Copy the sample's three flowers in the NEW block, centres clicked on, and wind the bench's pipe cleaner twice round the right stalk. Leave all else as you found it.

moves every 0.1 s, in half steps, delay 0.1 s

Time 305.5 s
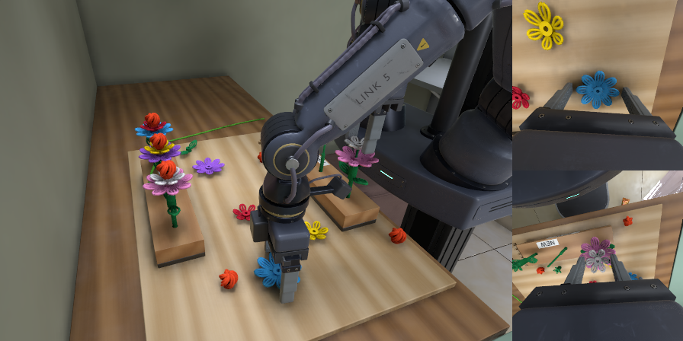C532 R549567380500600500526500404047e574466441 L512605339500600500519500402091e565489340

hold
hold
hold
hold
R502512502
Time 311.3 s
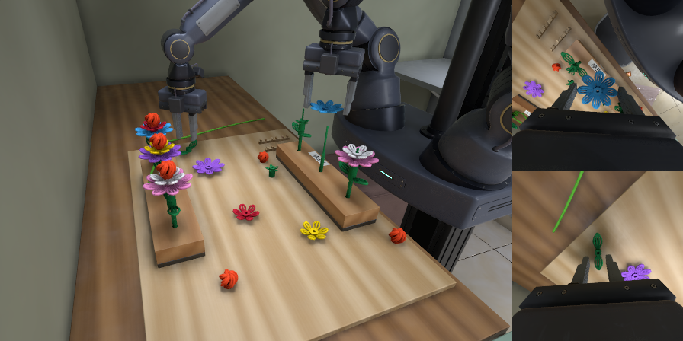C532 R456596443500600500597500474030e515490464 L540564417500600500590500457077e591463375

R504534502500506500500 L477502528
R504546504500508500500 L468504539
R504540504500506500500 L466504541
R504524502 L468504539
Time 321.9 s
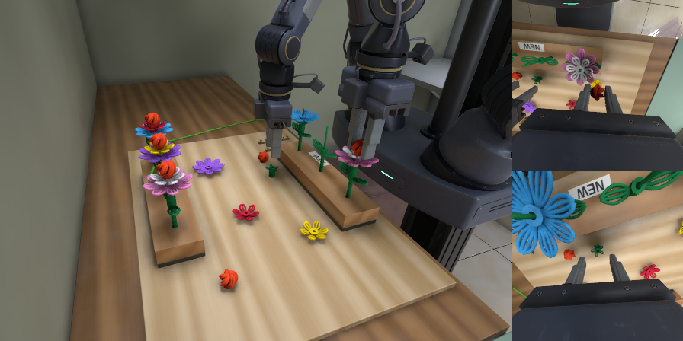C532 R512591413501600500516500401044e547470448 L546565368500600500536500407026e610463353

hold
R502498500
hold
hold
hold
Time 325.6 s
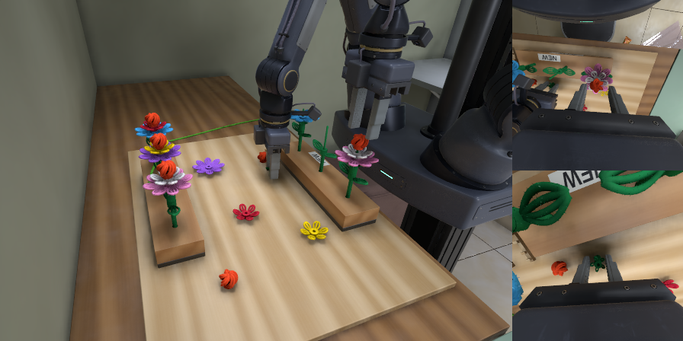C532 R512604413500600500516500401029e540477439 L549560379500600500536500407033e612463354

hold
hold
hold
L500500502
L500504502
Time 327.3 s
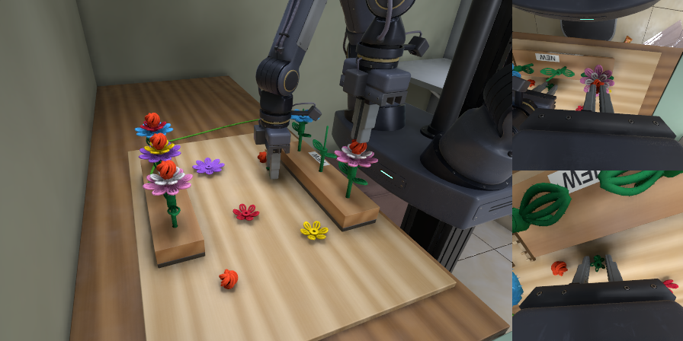C532 R512604413500600500516500401029e540477439 L548564380499600500536500407006e610463355

L439514496500500500540
L415544492500500500540e400512522
L403568491500500500540
L397574492500500500535
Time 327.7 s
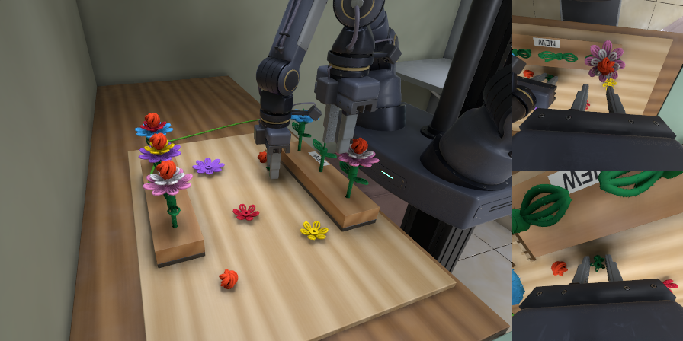C532 R512604413500600500516500401029e540477439 L535569378500600500536500407040e598464357

L399570492
R502494502 L399568490
R502474502 L397570490
R502448500 L401566491
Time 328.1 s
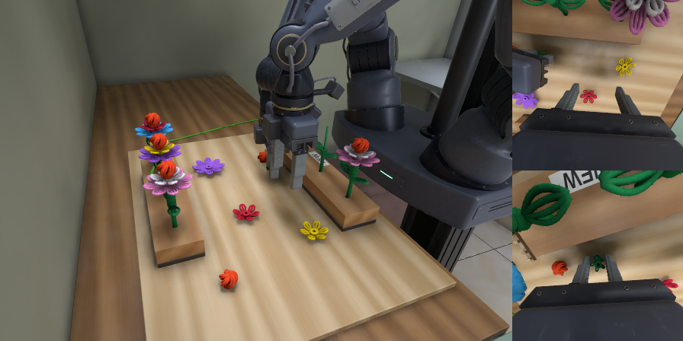C532 R512603413500600500516500401029e540477439 L513584376501600500536500407068e574473360

R502418500 L419554494
R502400502 L439540496
R508390499 L466522499
R516394496500502500500
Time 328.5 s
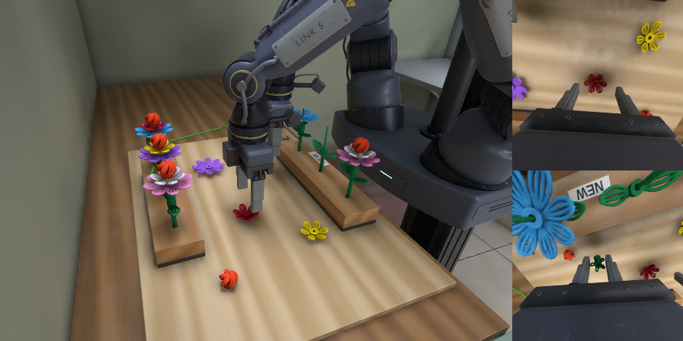C532 R512586413500600500516500401029e548469448 L498595374501600500536500407068e558485362

R537404490500506500500
R559416486500508500500
R579432480500510500500
R586450478502510500500
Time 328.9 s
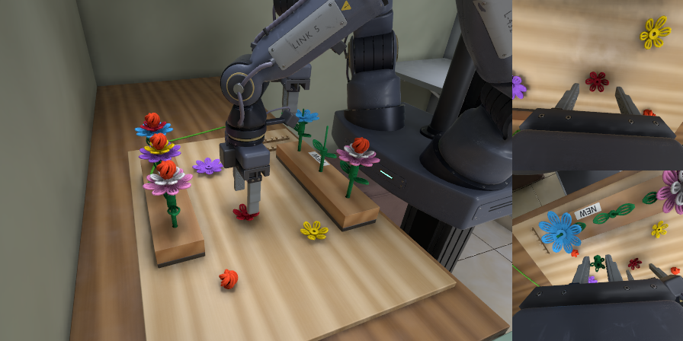C532 R521567411500600499512500401029e559463460 L497595375500600500536500407068e556486362

R573476481502508500500
R547498487500506500500
R524506496
hold
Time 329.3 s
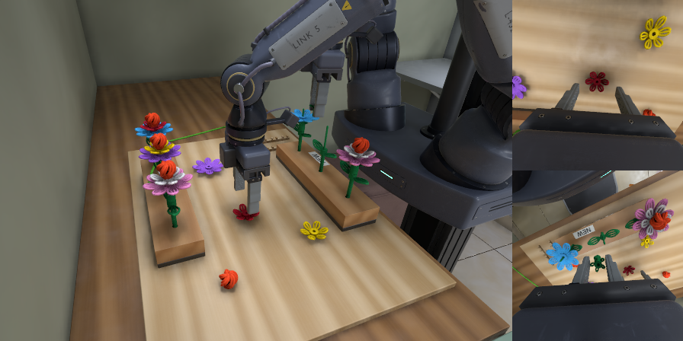C532 R534563408500600500506500400029e566461465 L497595374500600500536500407068e556486362

hold
hold
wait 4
R513502493 L502518502500498500500
R523504486 L502536502500496500500
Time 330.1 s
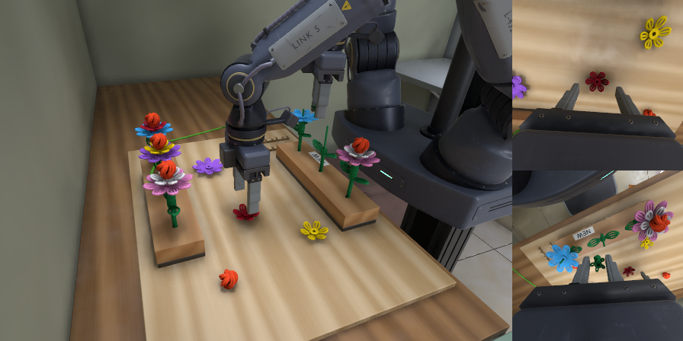C532 R534563408500600500506500400029e566461465 L497595375500600500536500407068e556486362

R529506483 L504548502
R525506486 L504540502498496502500
R517508492 L502526502
R506508497 L502508502500500500479
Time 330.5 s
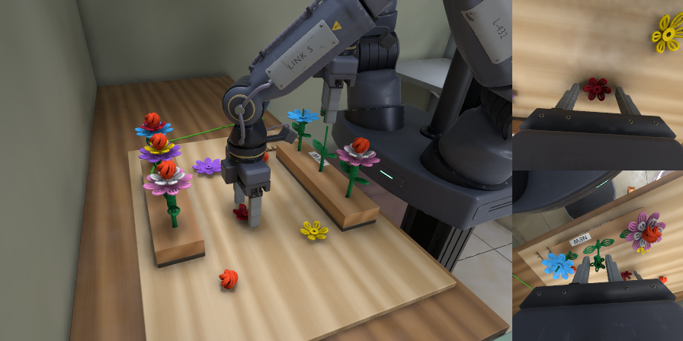C532 R539565404500600500506500400029e567461462 L498604375500600500539500408068e553490363

R502512500
R502516502
R502512502
hold
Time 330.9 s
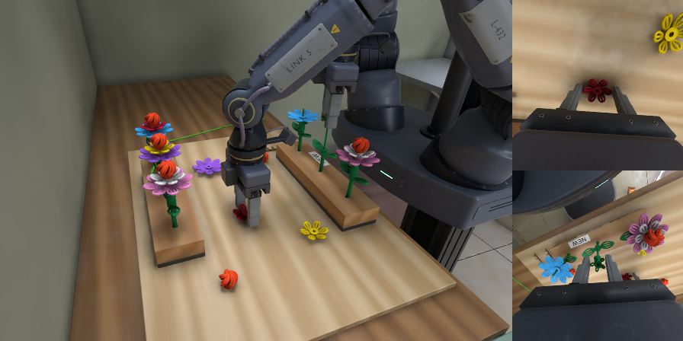C532 R539567404500600500506500400029e567461460 L498605375500600500539500408055e552491363

hold
hold
hold
hold
R502522502
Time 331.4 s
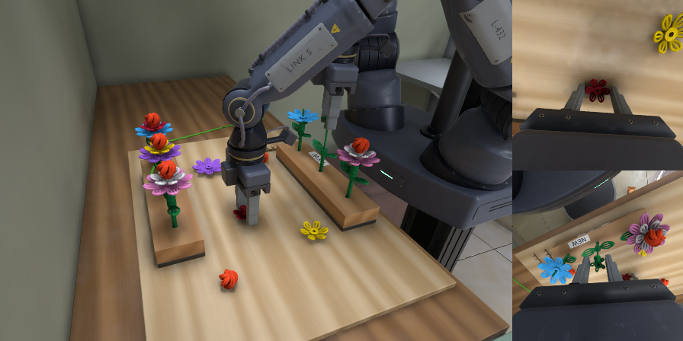C532 R539568404500600500506500400029e567461460 L498605375500600500539500408048e552491363

R502548502
R502560502
R502554500500500500515
R502532500
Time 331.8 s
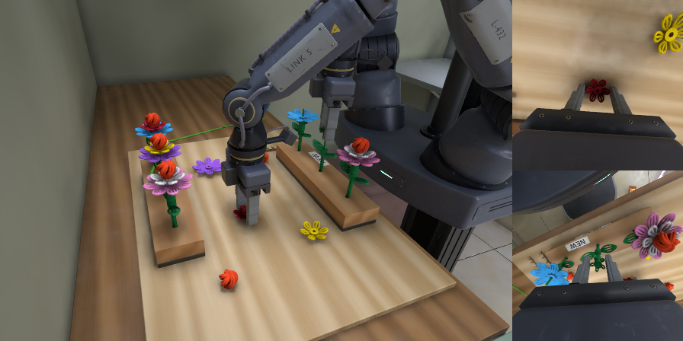C532 R539575404500600500506500400029e565462454 L498605375500600500539500408048e552491363

R502512502
hold
hold
hold
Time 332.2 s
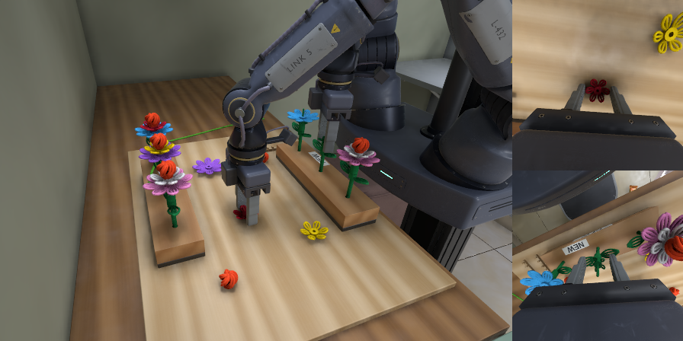C532 R539580404500600500506500400044e564463451 L498605375500600500539500408048e552491363

hold
hold
R498468500
R488438503500500500540e514488539
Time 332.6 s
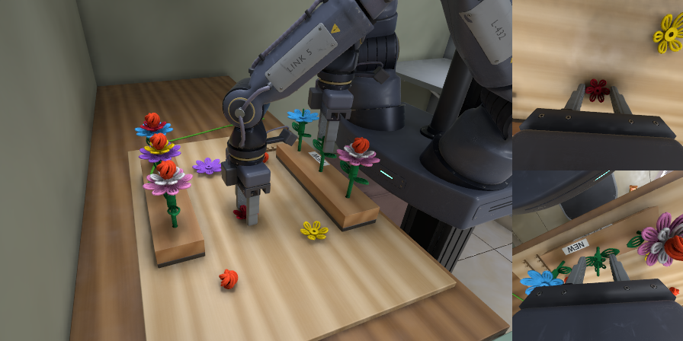C532 R539580404500600500506500400044e564463451 L498605375500600500539500408048e552491363

R457426510500498500540
R425438519500494500540
R400472524500492500540
R388506527500490500534
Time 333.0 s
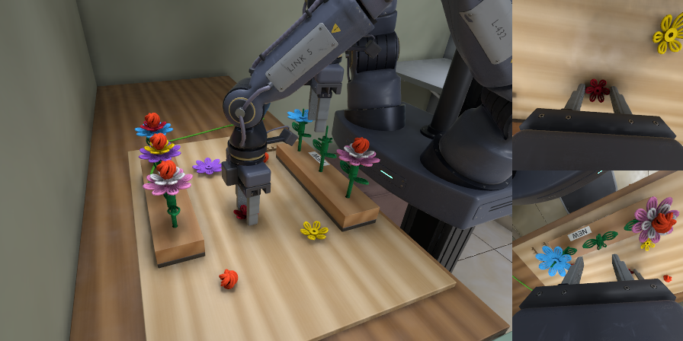C532 R531567406500600500508500400060e564462459 L498605375500600500539500408048e552491363

R380524529500490500500
R380528529500490502500
R384528527500492502500
R386528527500492502500
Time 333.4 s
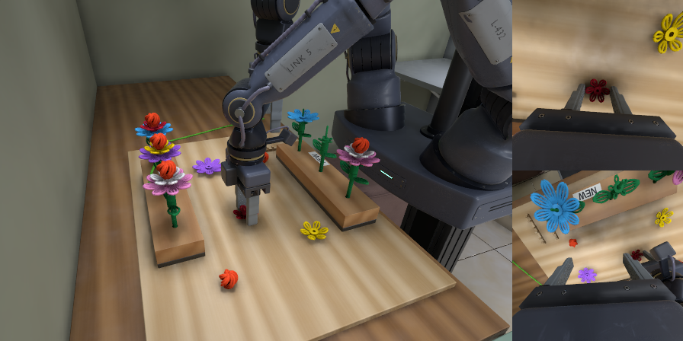C532 R506570412500600500515500401094e552465456 L498605375500600500539500408048e552491363

R388532527500490502500
R390544527500490500500
R410566521500494500500
R431586517500496502500
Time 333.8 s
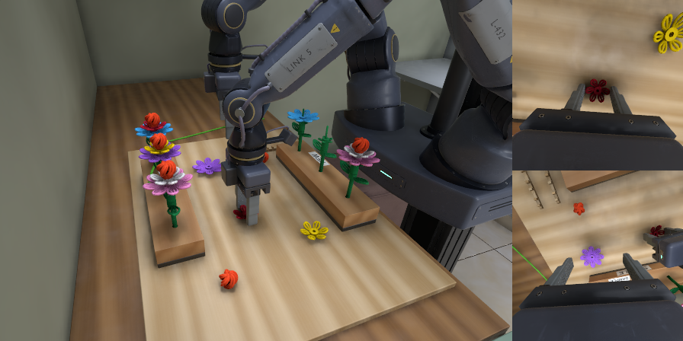C532 R483577417501600500522500402094e537474451 L498605375500600500539500408048e552491363

R465582507
R486568503498498502500
R498538500
hold
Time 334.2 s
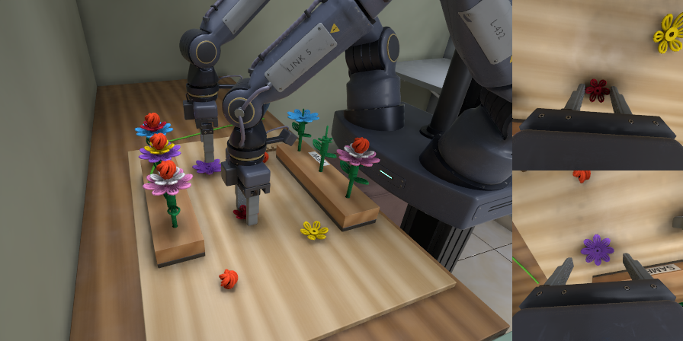C532 R473594419500600500524500403094e525484447 L498605375500600500539500408048e552491363

hold
hold
R502498500
hold
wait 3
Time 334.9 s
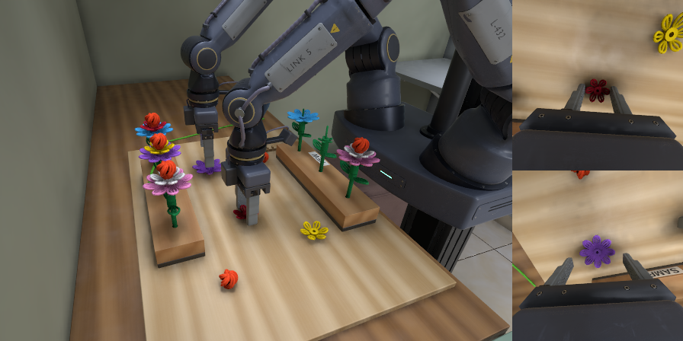C532 R472596419500600500524500403094e525484447 L498605375500600500539500408048e552491363

hold
R502498500
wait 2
L504472504
L509446511
L524428536
L538428561
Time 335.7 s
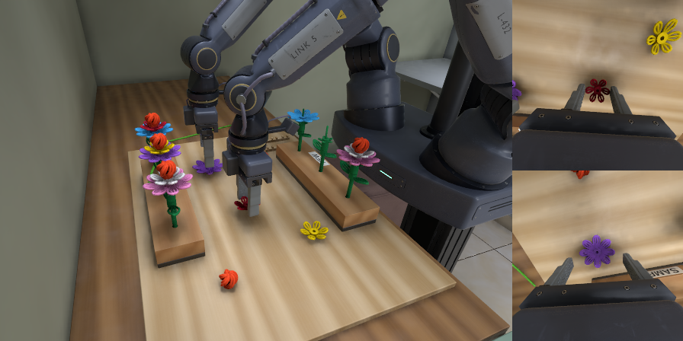C532 R472596419500600500524500403094e525484447 L499598376500600500539500408048e555488363

R502498500 L550430578
L552432581
L552434579
L552434581
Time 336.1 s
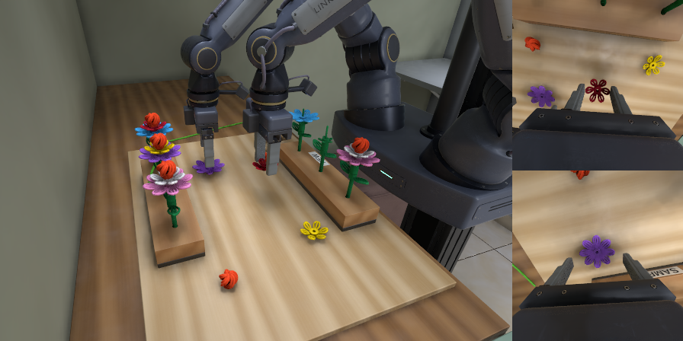C532 R473596419500600500524500403094e525485447 L508584392500600500539500408048e565477369

L554434581
L554434579
L554434581
L550440578
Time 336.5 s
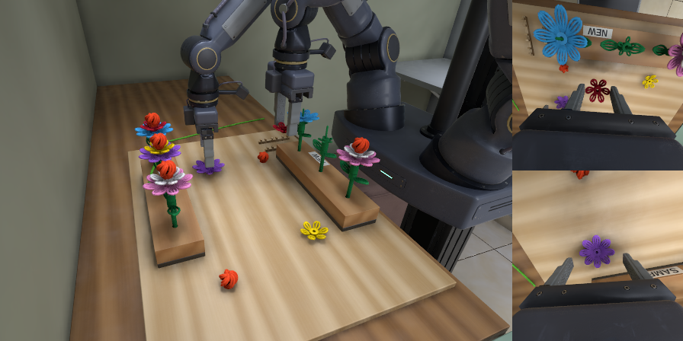C532 R473596419500600500524500403094e525485447 L519570409500600500539500408048e575470375

L540462562
L528486542
L516500521
hold
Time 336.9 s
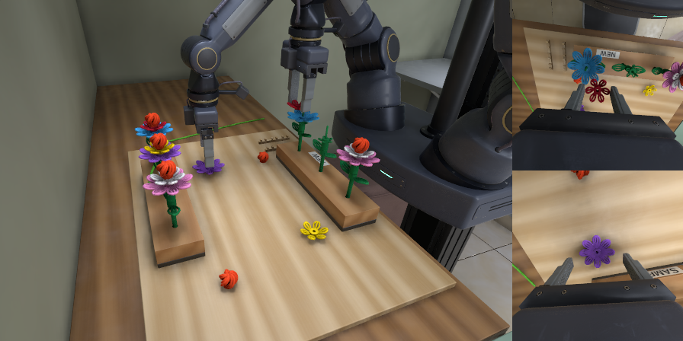C532 R472596419500600500524500403094e524485447 L526564420500600500539500408048e581467379

hold
hold
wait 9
Re495504507
Re490504517
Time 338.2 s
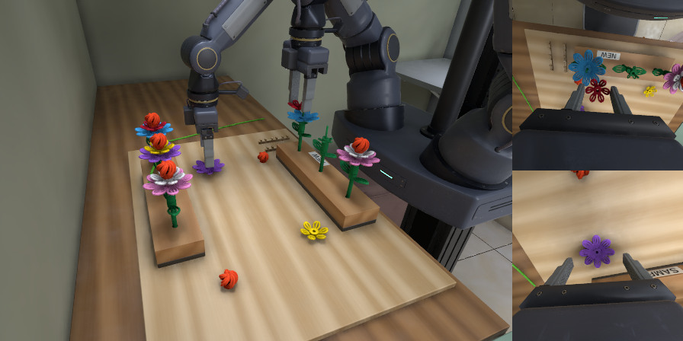C532 R472596419500600500524500403094e524485447 L526564420500600500539500408048e581467379

R502506502e486508517 L507498505
R504524502500504500500e482514506 L514500521
R506540501500506500500 L519504534
R504544502500508500500 L517504533
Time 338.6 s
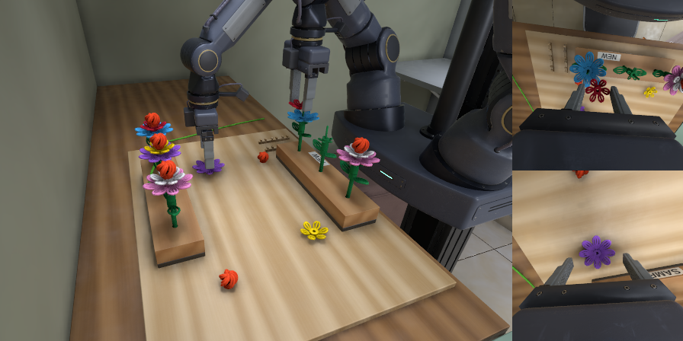C532 R473598419500600500523500403094e522486449 L527564422500600500539500408048e581467380

R504538502500506500500 L512502519
R502520500
R502504500
hold
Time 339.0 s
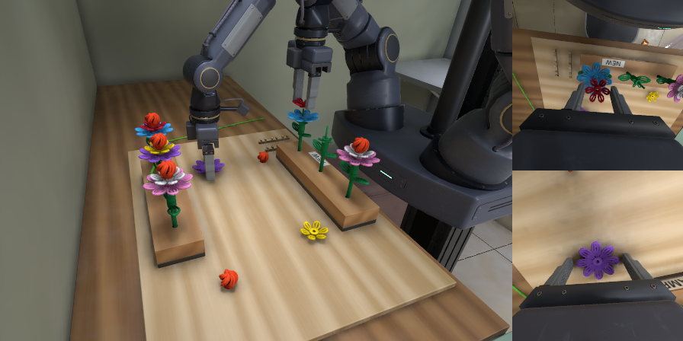C532 R473605419500600500519500402094e519490447 L529565426500600500539500408048e581467383

hold
R502498500500500500483
hold
hold
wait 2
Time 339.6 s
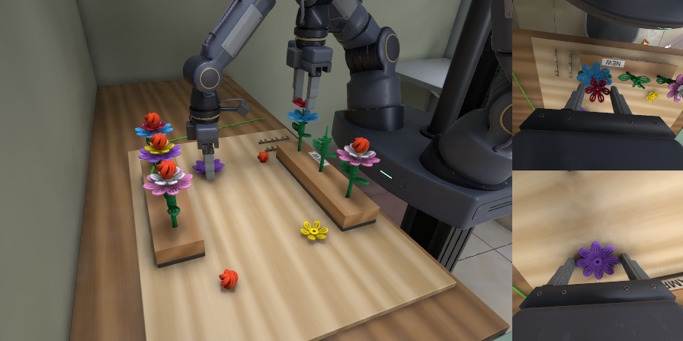C532 R473605419500600500519500402081e519490447 L529565426500600500539500408048e581467383

hold
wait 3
R502500500500500500497
R502498500500500500496
R502498500500500500509
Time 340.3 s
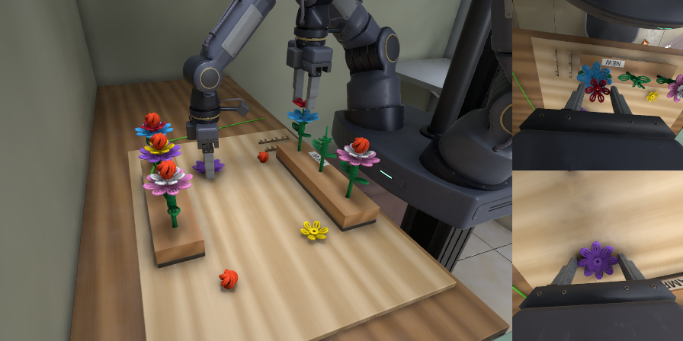C532 R473605419500600500519500402078e519490447 L529565426500600500539500408048e581467383

hold
R502500500500500500490
hold
hold
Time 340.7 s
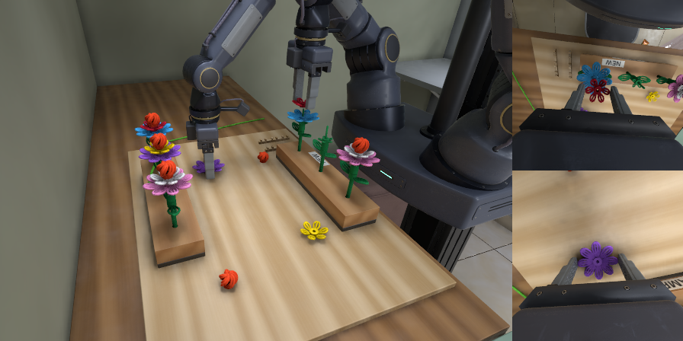C532 R473605419500600500519500402077e519490447 L529565426500600500539500408048e581467383

hold
R502498500500500502504
hold
hold
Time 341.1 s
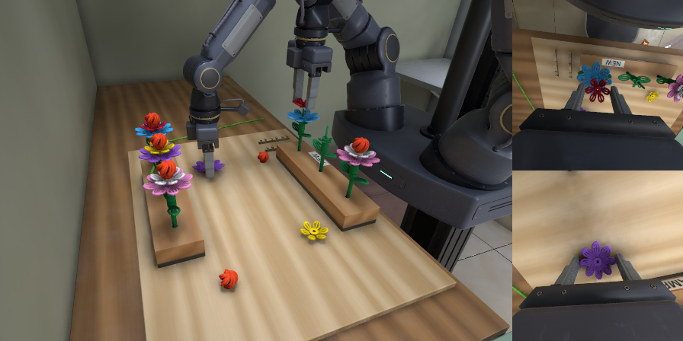C532 R473605419500600500519500402069e519490447 L529565426500600500539500408048e581467383

hold
hold
hold
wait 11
R502482502
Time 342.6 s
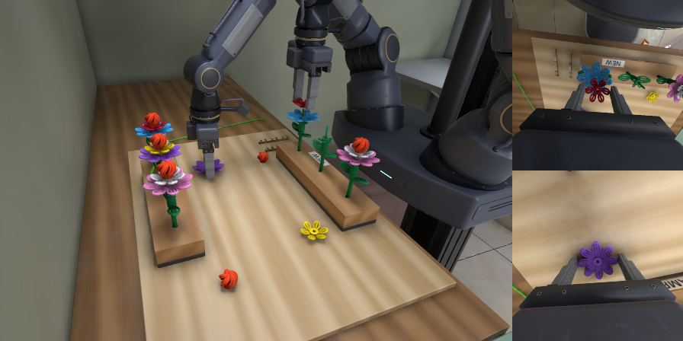C532 R473605419500600500519500402077e520489447 L529565426500600500539500408048e581467383

R502464504
R501446514 L507500509
R502442524 L509500515
R501446528 L507500513
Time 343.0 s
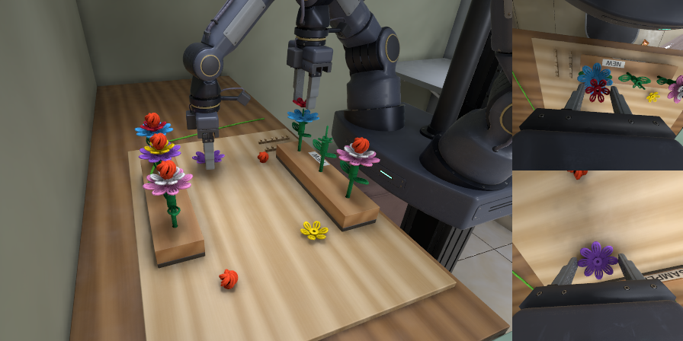C532 R473598421500600500519500402077e522486450 L530565427500600500539500408048e581467383

R502462524 L505500506
R501480512
R502492504
hold
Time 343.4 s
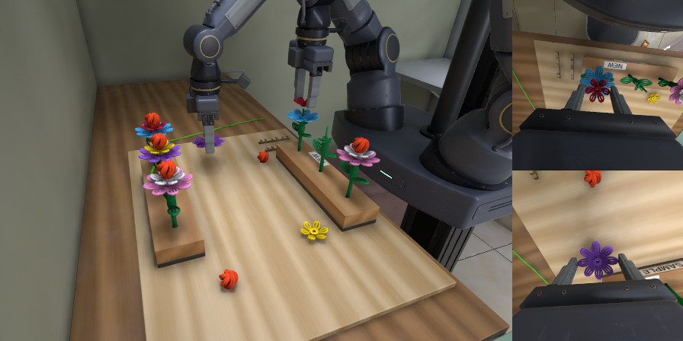C532 R473591425500600500519500402077e525481454 L530565429500600500539500408048e581467384

hold
L502502500
L502506500
R502498500 L502514498
L502516498
L502512500
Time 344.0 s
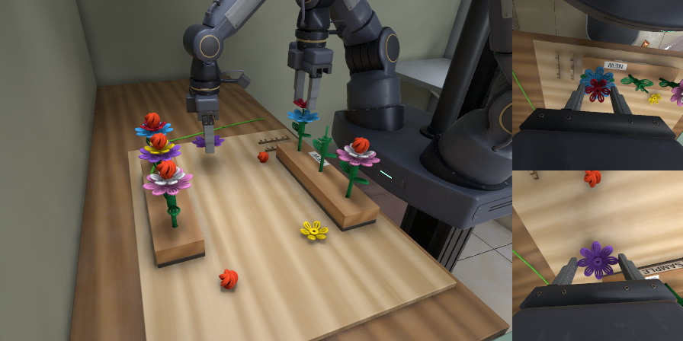C532 R473591425500600500519500402077e525481454 L530566429500600500539500408048e580467384

hold
hold
hold
L502510500
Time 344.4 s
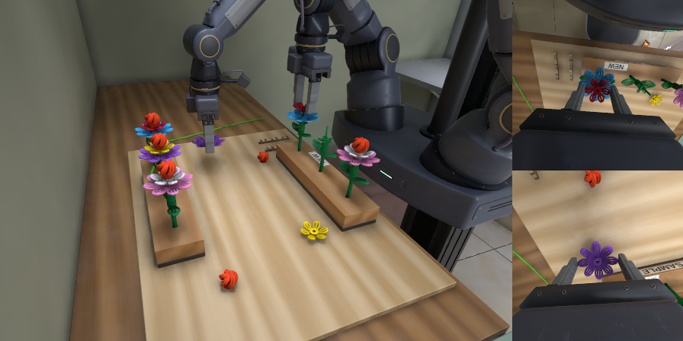C532 R473591425500600500519500402077e525481454 L530568429500600500539500408048e580468385

L502520500500500500520
L502518498
hold
hold
